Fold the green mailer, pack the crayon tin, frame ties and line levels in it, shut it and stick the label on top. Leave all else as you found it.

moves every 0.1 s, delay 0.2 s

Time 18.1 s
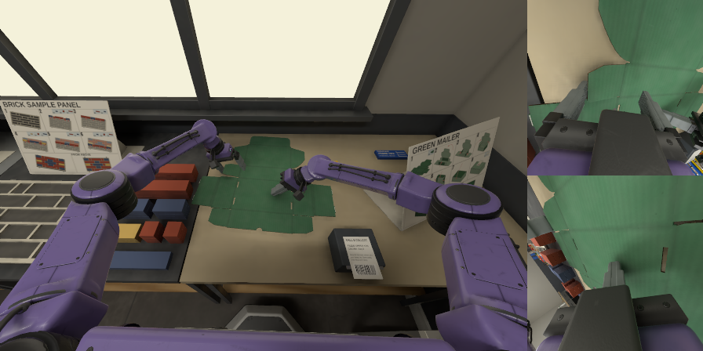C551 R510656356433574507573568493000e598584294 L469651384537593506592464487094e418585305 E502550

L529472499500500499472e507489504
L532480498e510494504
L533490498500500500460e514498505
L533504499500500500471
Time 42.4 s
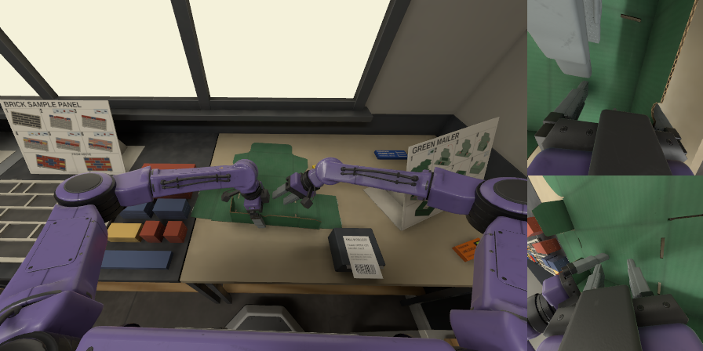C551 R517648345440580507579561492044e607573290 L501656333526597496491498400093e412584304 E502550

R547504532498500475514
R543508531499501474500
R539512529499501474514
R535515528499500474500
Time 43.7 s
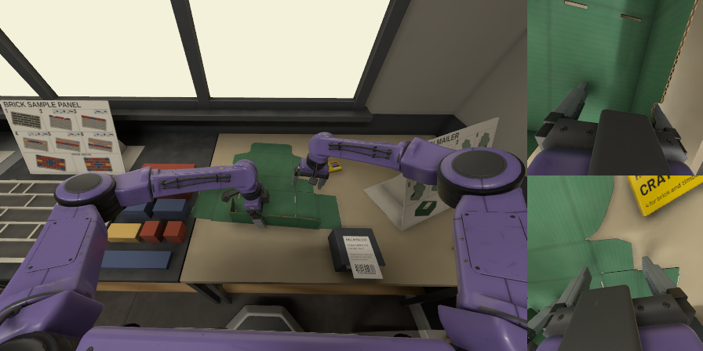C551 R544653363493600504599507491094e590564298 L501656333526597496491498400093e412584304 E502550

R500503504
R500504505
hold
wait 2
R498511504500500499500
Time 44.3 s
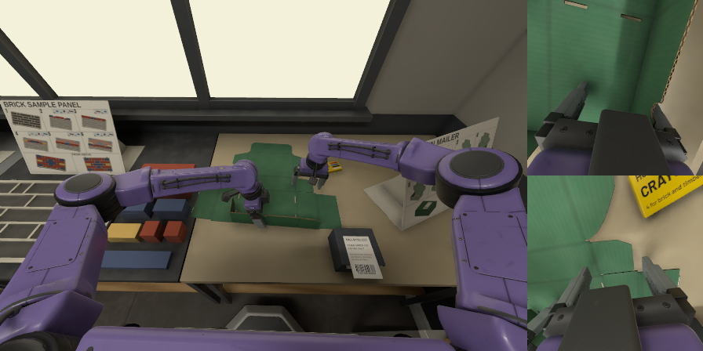C551 R544654364493600504599507491094e590564298 L501656333526597496491498400093e412584304 E502550

R494517505
R492518505499500498500
R491512505
R491506504
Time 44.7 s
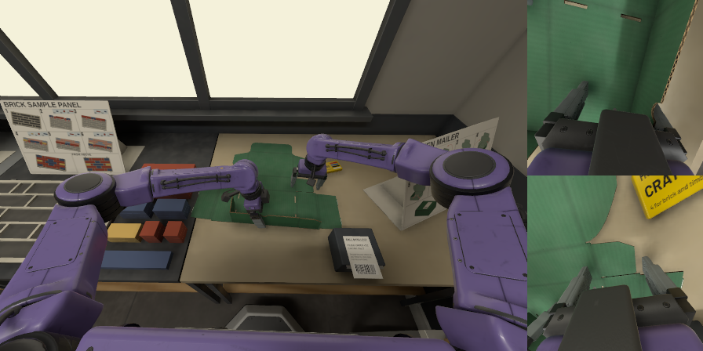C551 R543656364494600505599506491094e588565299 L501656333526597496491498400093e412584304 E502550

R490504504
hold
hold
R494499503500500497500
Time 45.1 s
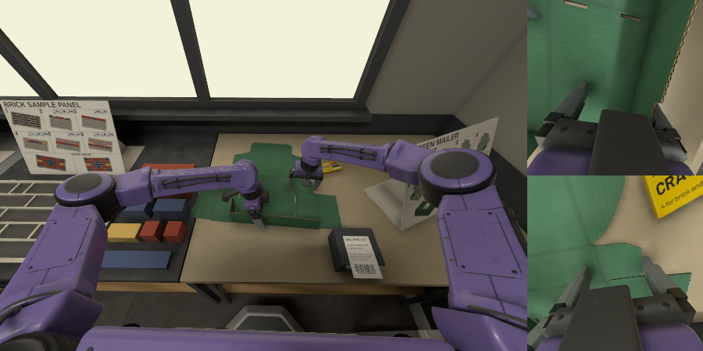C551 R540658365496600504599504490094e585567301 L500657333526597496491498400093e412584304 E502550

R494495503499500493500
R492491503499500487500
R490488503498501483500e464492507
R487487503498501481500e459495507
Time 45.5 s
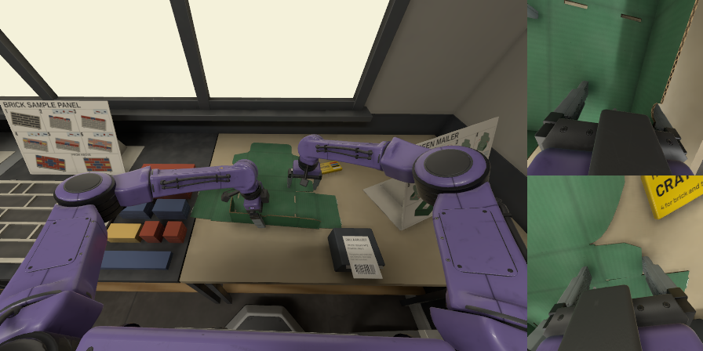C551 R540657365502600503600499491094e582566301 L500656333525597496491498400093e411584303 E502550

R485486503498501482500
R485489503499501487500
R489493502500500495500
R499498501500500506500
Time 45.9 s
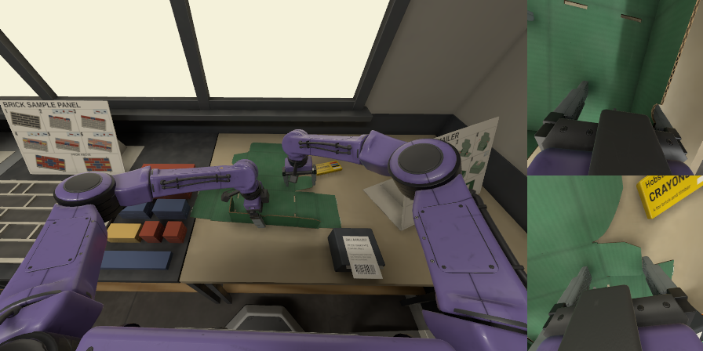C551 R538652365523597501597477490094e571564303 L500656333525597497491499400094e411584303 E502550

R509502500501500517500
R514508499501500524500
R515512500502500527500
R511515501502499527500e554514487
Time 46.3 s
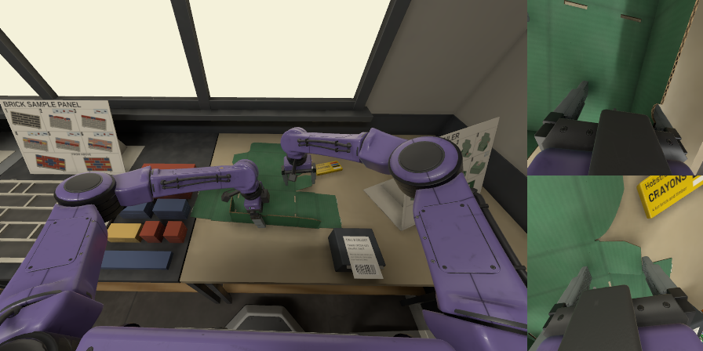C551 R538651365518598502598482490094e571562303 L501656333525597497491499400094e412584303 E502550

R506515502502499526500e547519487
R503512502502499519500e534517490
Re519510494
hold
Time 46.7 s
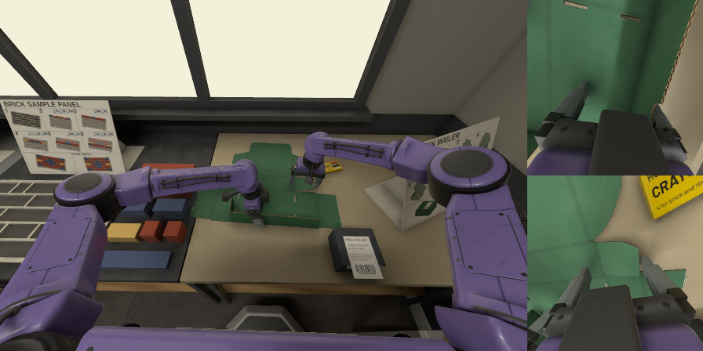C551 R541654365490599504599510491094e587565299 L500656333525597497491499400094e411584303 E502550

hold
hold
hold
R496498503500500508500
R493494504501500516500
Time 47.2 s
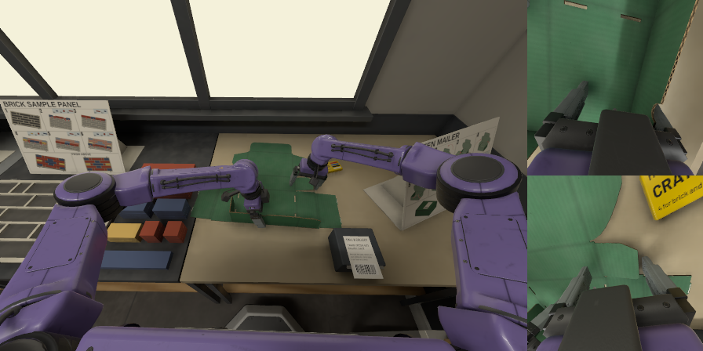C551 R541655365484599506598517492094e592567298 L501656333525597497491499400094e412584303 E502550

R493489504501499522500
R496483503501499522500
R494477503501499517500
R489472503e511498493
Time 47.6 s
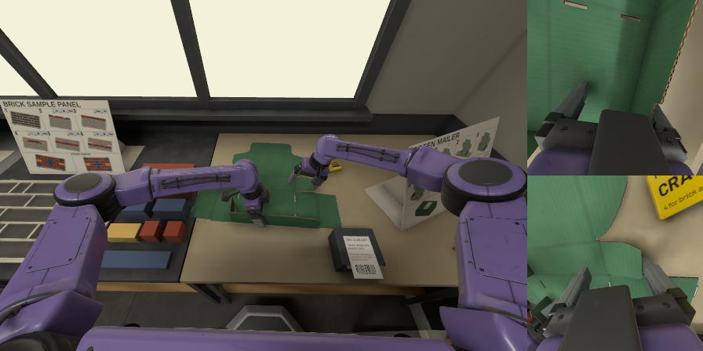C551 R540653365472596506596528492094e596569296 L501656333525597497491499400094e412584303 E502550

R479471504
R472473505500500501472
R468481505
R467492505500500500465
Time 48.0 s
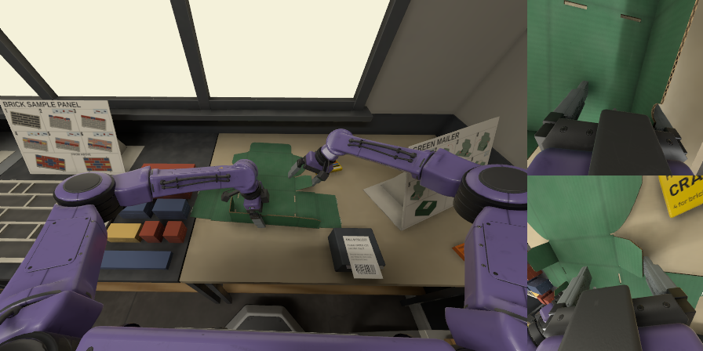C551 R537645365458591507591542493094e600569293 L500656333525597497491499400094e411584303 E502550

R467505506
R467518506499500500495
R468531505e475519513
R471538505e475522512
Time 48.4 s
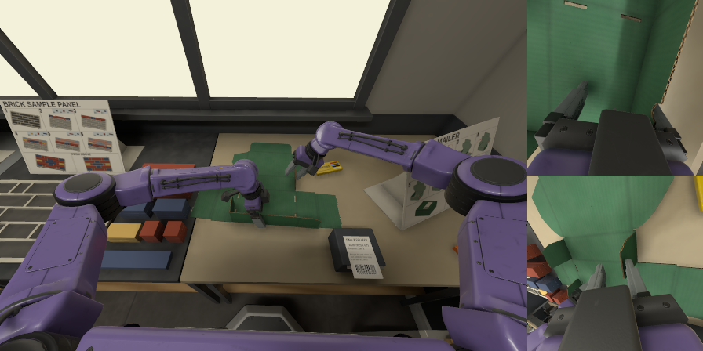C551 R527640366459591508591542493038e595567296 L500656333525597497491499400094e412584303 E502550

R479534504500500501500
R487525503
R494515503
R500506502500500499500
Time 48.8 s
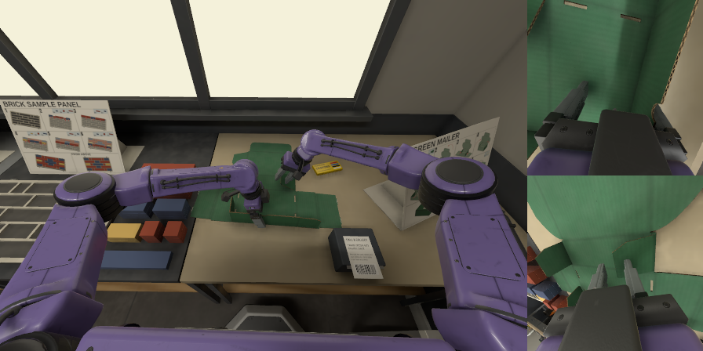C551 R518650367459591507591542493033e587572300 L501656333525597497491499400094e412584303 E502550

R510487501500500495500
R521469500499501491500
R528461500499501489500
R531463500498501489500e509469492
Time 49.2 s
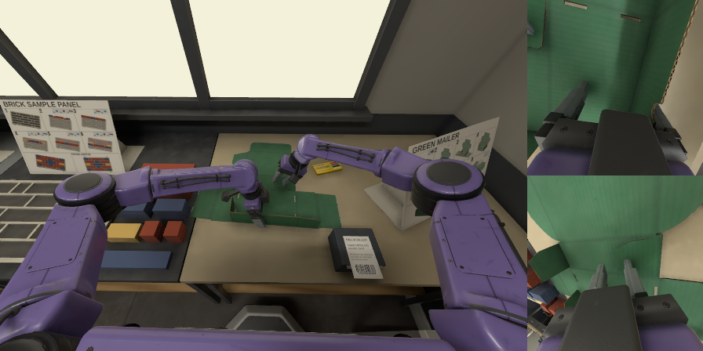C551 R517652367459591507591541493033e586573301 L500656333525597497491499400094e412584303 E502550

R530468500498500489500e508475492
R530472499499499490492e510480492
R528480491501493492500
R526488483503486495491
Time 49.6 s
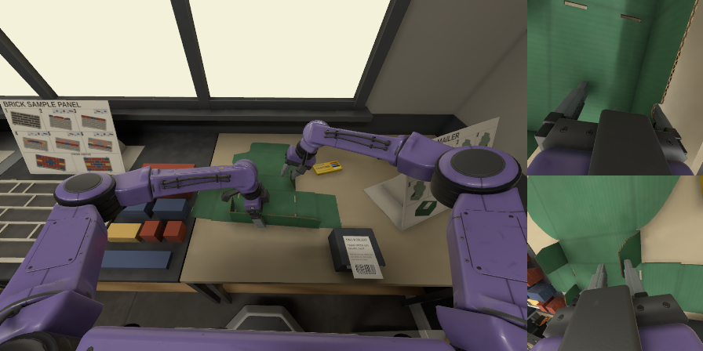C551 R525640366470595507595531492033e589563299 L501656333525597497491499400094e412584303 E502550

R525495476504481497500
R524498473505478498493
R524499471505477498500
R523499470505476498500
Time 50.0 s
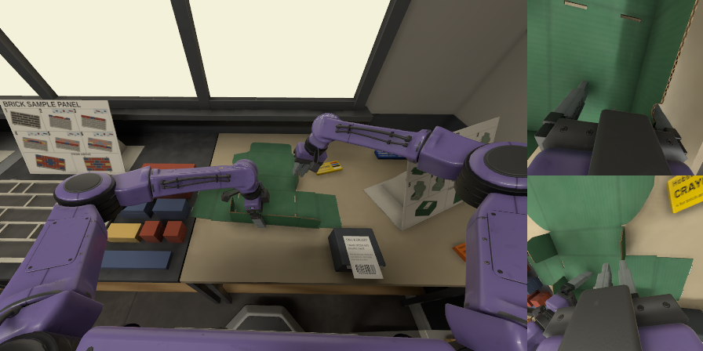C551 R533634362476597507597524504017e595558294 L501656333526597497491499400094e412584303 E502550

R518500466505476498500e532503477
R512501462505476498500
R507502458505476498500
R504502456505476498496
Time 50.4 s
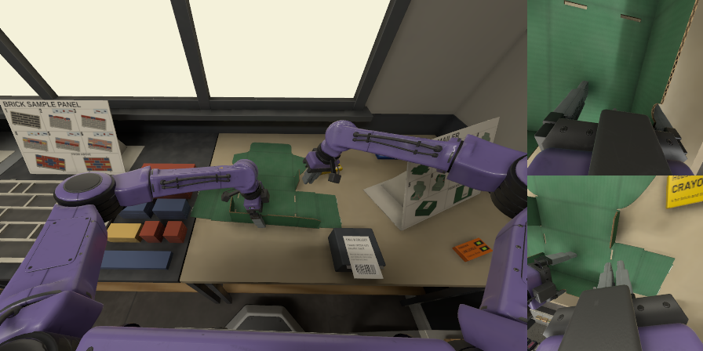C551 R540633352476597507593521529010e606557287 L500656333526597497491499400094e412584303 E502550

R503502456505476498500
R503502456505476498495
R504502455505476498500e523506474
R504502456505476499500e522509474
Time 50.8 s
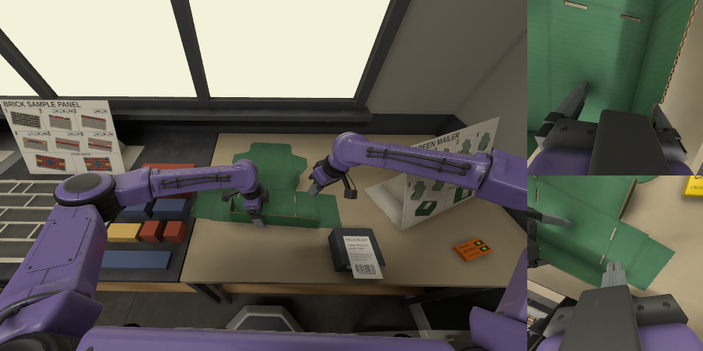C551 R542633338477597507583516553001e614558280 L500656333526597496491499400094e412584303 E502550

R502504460505476499500e519510477
R500507465505476499500e514509482
R498510469505476498500e510509487
R498513472505476498500
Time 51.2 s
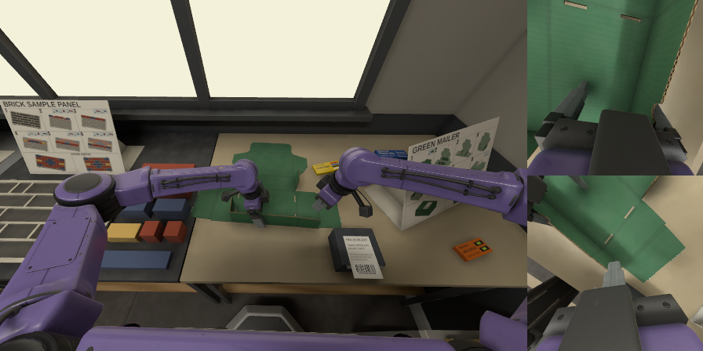C551 R543634324476597508567511573000e621560271 L500656333526597496491499400094e412584303 E502550

R498524480506477500500
R499534490506477502500
R499531504507478502500
R500521517507478500500
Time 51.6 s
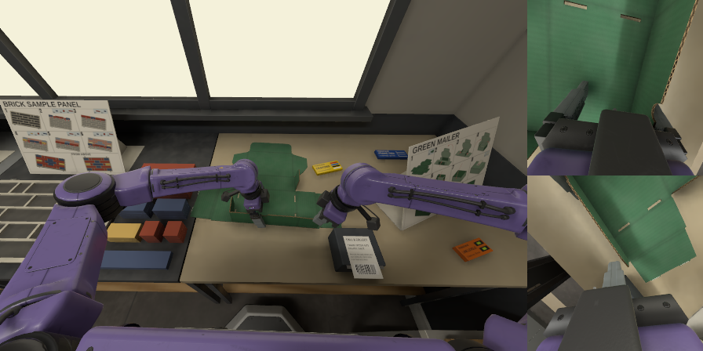C551 R542637314476597508546504589000e624563267 L500656333526597496491499400094e412584303 E502550

R501510530507479499500
R500504540506481499500e489503518
R491502547504485499500e481501528
R480501548501489499500
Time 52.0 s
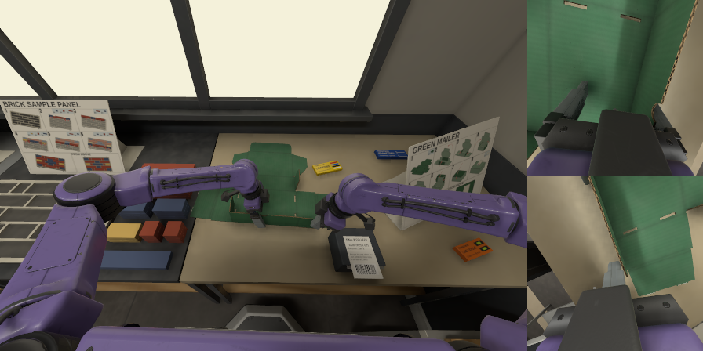C551 R542645317473596509524498597000e624566269 L500656333526597496491499400094e411584303 E502550

R466501542498494500500
R455501530496497500500
R449501512495499501500
R450501495495500501500e467498528
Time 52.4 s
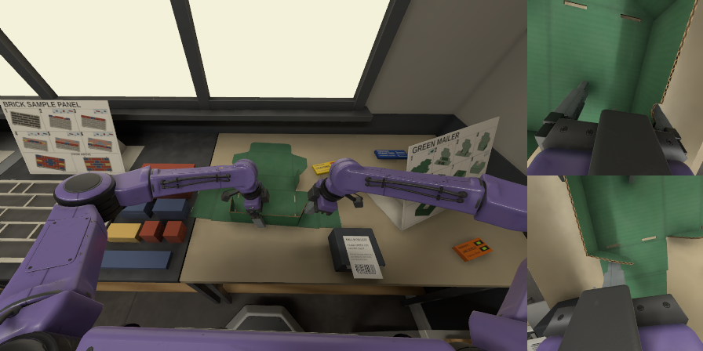C551 R538645330473596507510495599000e616566279 L500656333525597496491499400093e411584303 E502550

R459501484495501501500
R471501481496501501500
R483501485
R493500493498500500500
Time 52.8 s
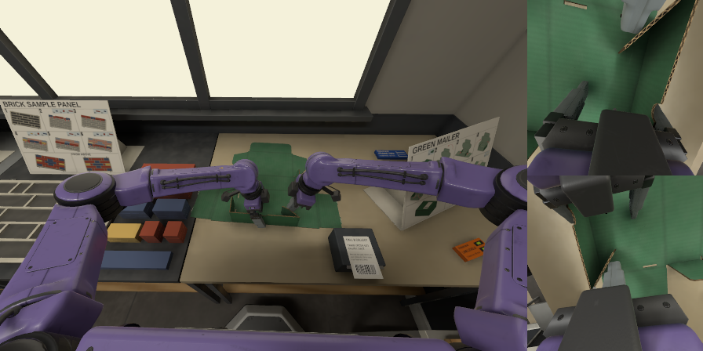C551 R523645331473596502509501600000e605565289 L501656333525597497491499400094e412584303 E502550

R506494507500500496500
R518486520502500491500
R528475532504500491500
R532469539505500493530e505487493
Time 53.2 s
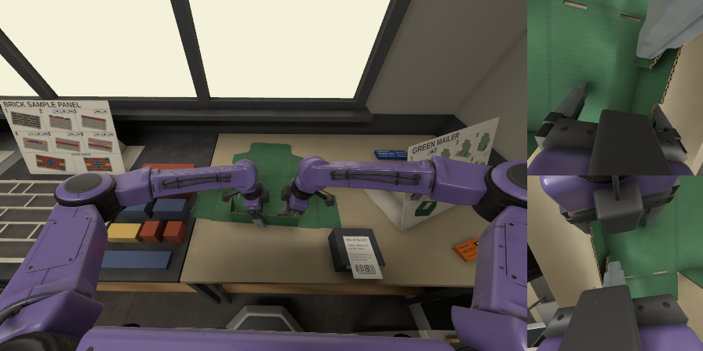C551 R519645327473596500509503600000e603564291 L501657333525597497491499400094e412584303 E502550

R528474547505500495500
R522484552504500495540
R516494555502500494530
R513499557502500493538e474504517
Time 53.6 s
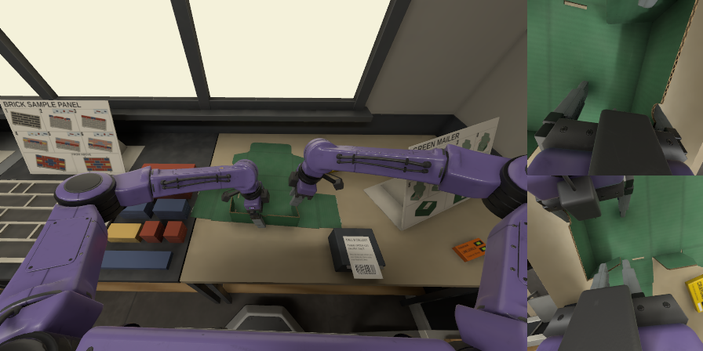C551 R527636338481598505510497599030e604560289 L500656333525597497491499400094e412584303 E502550

R512501558502500492500e470507519
R512504556502501492500
R509516545502501492500
R505532531502501493500
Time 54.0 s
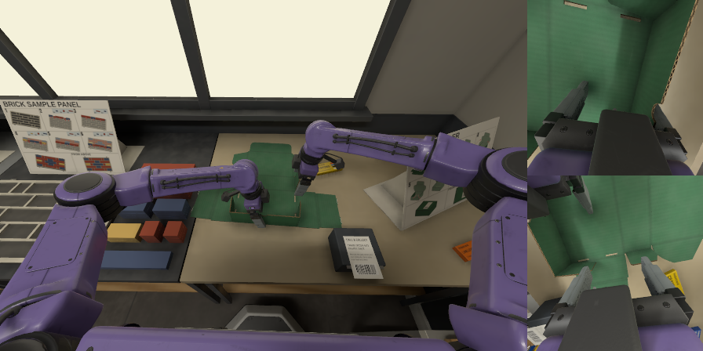C551 R532634354488599507509494599091e597560294 L501656333525597497491499400094e412584303 E502550

R503544519503500493500
R502547514503500493500
R501537509e487516507
Re493511504
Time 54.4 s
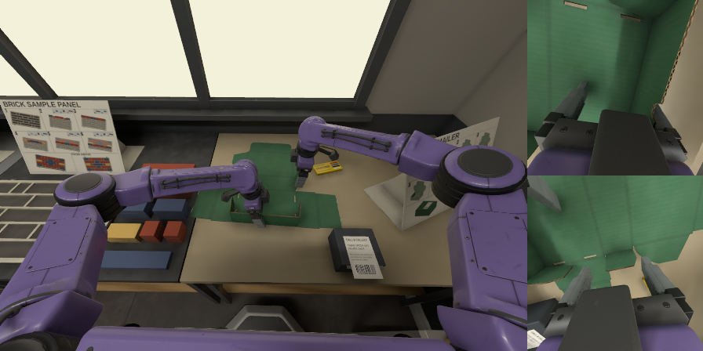C551 R534641365496600509509492599091e588564299 L501656333525597497491499400094e412584303 E502550

hold
hold
hold
R500503502
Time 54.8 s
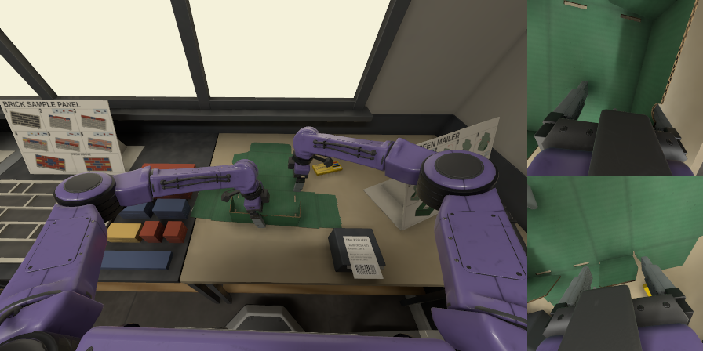C551 R535649367501599510509490599091e585568300 L501656333525597497491499400094e412584303 E502550

R500503501
R500502497499500500500
R500500492497500500500
R499493488493500500500
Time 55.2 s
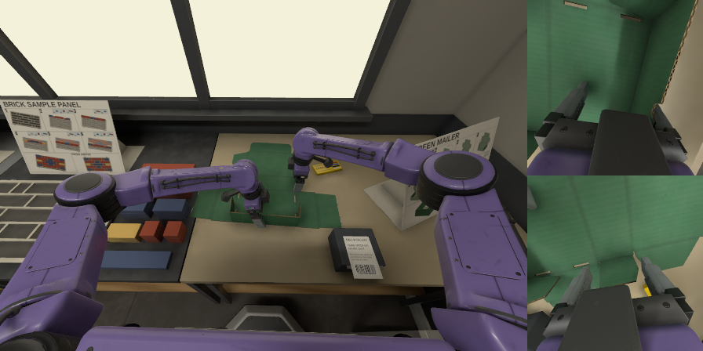C551 R535650367501599511509489599091e585568301 L501656333525597497491499400094e412584303 E502550

R499485486489500501500
R498479482484500501500
R497475478482500502500
R495477473483500501500
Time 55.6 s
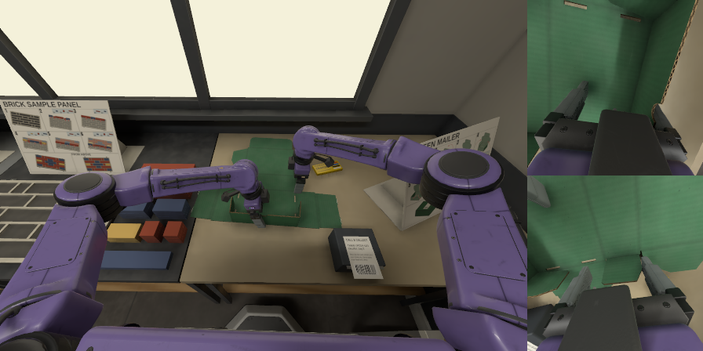C551 R534646363500600504509496599092e586567300 L501656333526597497491499400093e412584303 E502550

R494480469485500501500e502492498
R494487466e509491495
R495494465e514492493
R496501465497500500500e518492491
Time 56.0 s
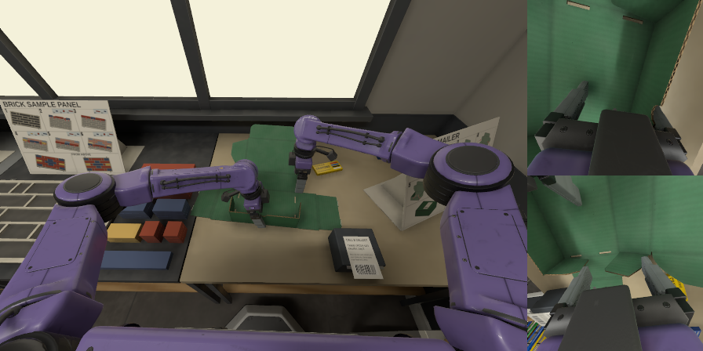C551 R533638356499599489509511599092e585563300 L501656333526597496491499400093e412584303 E502550

R497507467500500500500
R498511472502500500500
R498514478502500500500
R499513486
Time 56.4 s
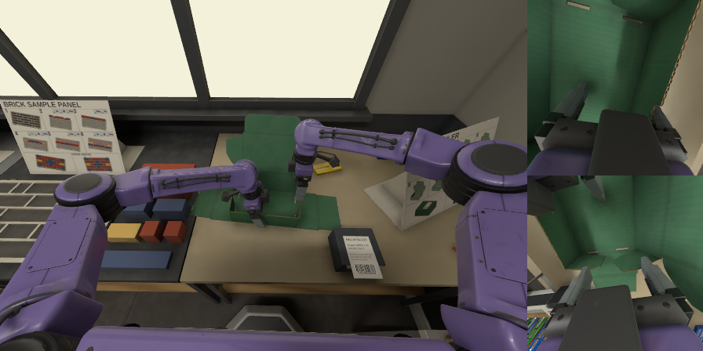C551 R532636346499599490509510599091e590560297 L501656333526597497491499400094e412584304 E502550

hold
hold
hold
hold
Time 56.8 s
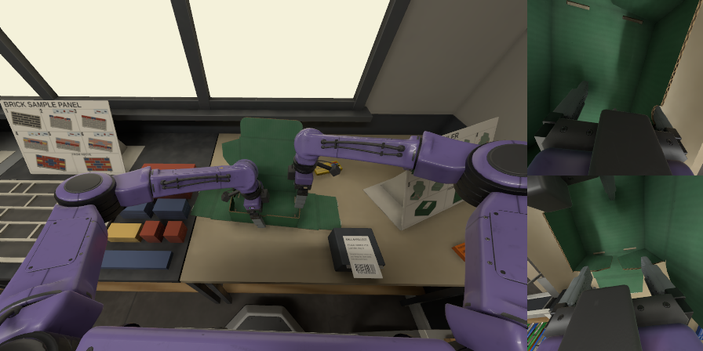C551 R531638341500600494510506599090e594558296 L501656334526597497491499400094e412584304 E502550

R501513496504501500500
R501516493510503499500 L500508499
R501516492510503499500 L498493499495502501500
R500513496 L496477498495503501500
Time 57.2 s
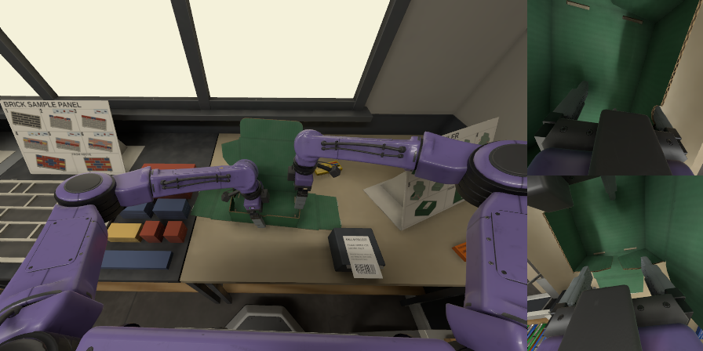C551 R531638340500600496510504599090e594558295 L501656333526597497491499400094e412584304 E502550

R498510499 L496470498e494485499
R496510498 L496469499498501500500e493488498
R495510498 L496476499498495500500e494490498
R496510498500500501500 L496481501498490501500
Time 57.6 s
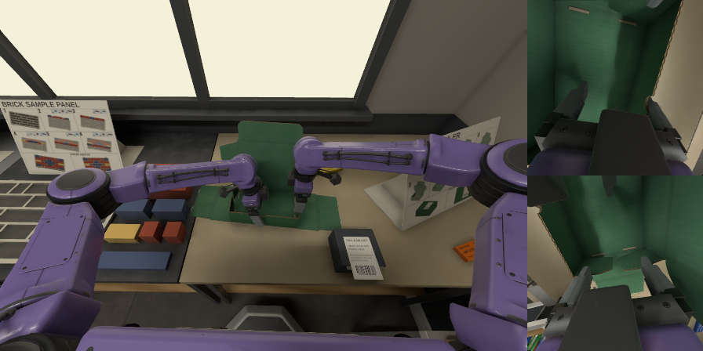C551 R531639338501600504512496599090e596555292 L499650332525597493488496401094e411581303 E502550

L496483501498484502500
L496483501498479503500
R499511499 L496483501498477504500
L496483501498476504500
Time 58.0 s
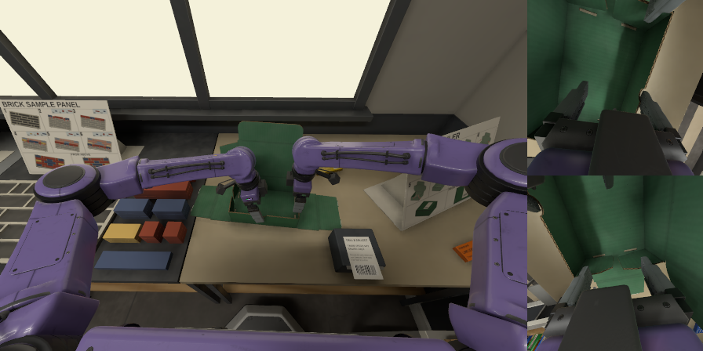C551 R530639338501600503511497599090e595556293 L498644332525597494499494400094e409578302 E502550

L496483502498476504500e500483499
L496484502498476504491
L492487505498475504500
L487491507498475504484
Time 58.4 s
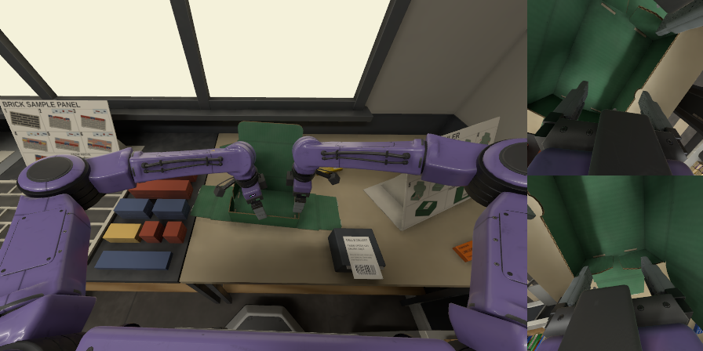C551 R530639338501600503511497599090e595556293 L497638332522598498525493403094e409571302 E502550

L483494510498475504500
L481495511498476503490e495490496
L481496511498476503500e495491496
L481496511498476504491e495492496
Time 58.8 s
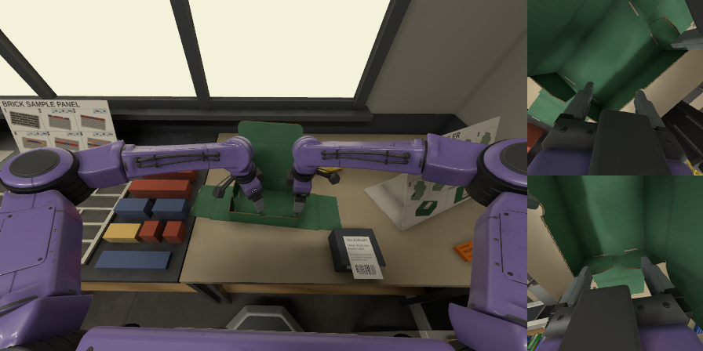C551 R530639338501600503511497599090e595556293 L493635334517598502550493414066e408566301 E502550

L481496512498476504500
L481496512498475504500
L481499512498475504500
L481502512498475504500
